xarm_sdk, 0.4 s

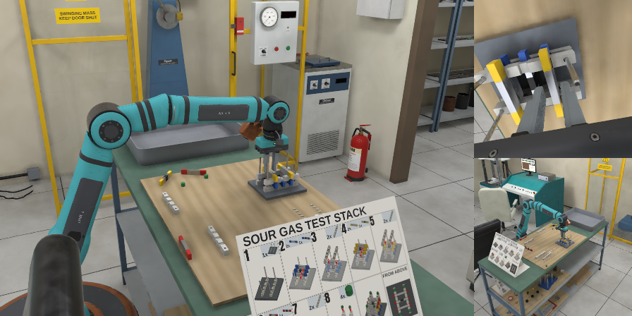R 596 554 101, -4 3 -100, -66 -75 1, 21. Base. Camera 1065 -829 758, -37 84 -39, 92 40 1
arm.set_servo_cartesian([595.6, 553.6, 101.3, 179.6, 2.7, -41.6])
arm.set_gripper_position(165)
base.move(0.0, 0.0, 0.0)

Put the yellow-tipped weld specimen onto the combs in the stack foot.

arm.set_servo_cartesian([557.3, 544.7, 169.0, 179.9, 2.3, -45.2])
arm.set_gripper_position(235)
base.move(0.1, -0.1, 0.0)
